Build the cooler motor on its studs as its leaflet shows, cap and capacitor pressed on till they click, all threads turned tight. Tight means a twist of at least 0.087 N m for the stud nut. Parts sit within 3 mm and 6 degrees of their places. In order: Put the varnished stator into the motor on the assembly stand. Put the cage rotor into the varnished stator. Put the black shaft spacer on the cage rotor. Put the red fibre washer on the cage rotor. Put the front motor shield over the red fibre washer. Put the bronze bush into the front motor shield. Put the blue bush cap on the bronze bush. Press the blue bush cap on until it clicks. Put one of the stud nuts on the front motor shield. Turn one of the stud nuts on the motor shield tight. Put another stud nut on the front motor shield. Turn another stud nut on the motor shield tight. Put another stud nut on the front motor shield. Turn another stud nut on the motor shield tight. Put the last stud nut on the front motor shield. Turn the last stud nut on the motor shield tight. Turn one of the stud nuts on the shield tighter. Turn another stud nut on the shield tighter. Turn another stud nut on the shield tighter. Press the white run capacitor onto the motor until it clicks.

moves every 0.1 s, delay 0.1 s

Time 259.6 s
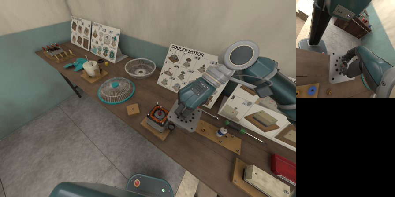C550 R536580302499600509412504452021t515528624i524563625m506566625r490543556l478542551e614560263

R457500533496503501500
R462503530495503500500
R470506523495502499500
R481508513496501499500
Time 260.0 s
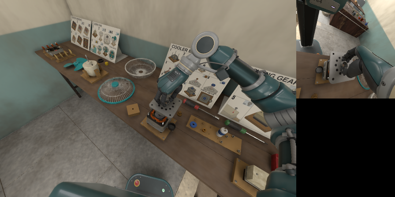C550 R520580315500600503410501456021t515528624i524562625m506566625r490543556l478542551e601559280

R491508505498501500500
R498506501
R500503499
R499501499501500500500
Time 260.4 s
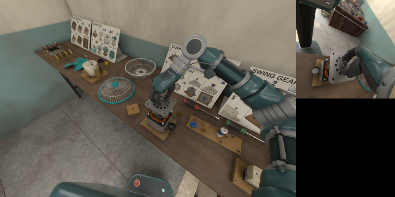C550 R517583318500600499410500457021t515528624i524562625m506566625r490543556l478542551e597560284

hold
hold
hold
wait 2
R502504498501501501500
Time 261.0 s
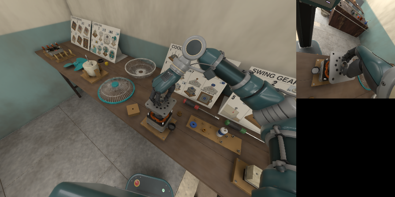C550 R517583318500600500410500457021t515528624i524562625m506566625r490543556l478542551e597560284

R505509497502502502500
R504513498
R501514499
R498515500e502505497
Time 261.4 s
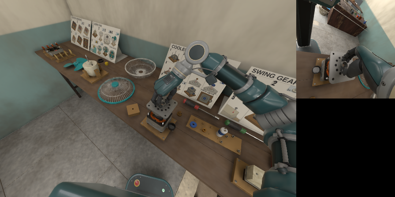C550 R519587317498600502409499458021t515528624i524562625m506566625r490543556l478542551e599563282

R498514499
R499510499
R499506499
R499502499
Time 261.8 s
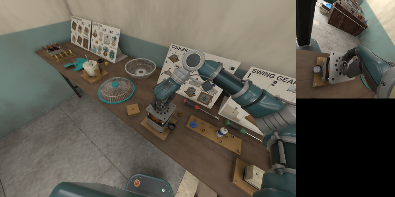C550 R518593317498600502409499458021t515528624i524562625m506566625r490543556l478542551e600565281

R499500499
hold
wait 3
Rm500491496
hold
